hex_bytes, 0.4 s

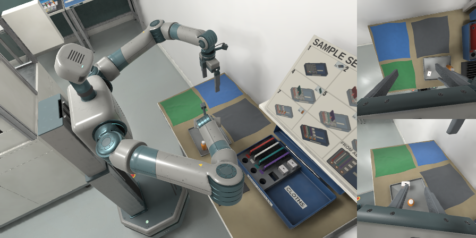R -2 945 729, 5 77 64, 100 0 -7, 54. L 33 809 894, 0 100 0, 40 0 -91, 128. Base. Camera 1078, -14 77 63, 98 18 0

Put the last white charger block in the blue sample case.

879668A0D8C680370D9337FF7FB7FF800800800000800800800
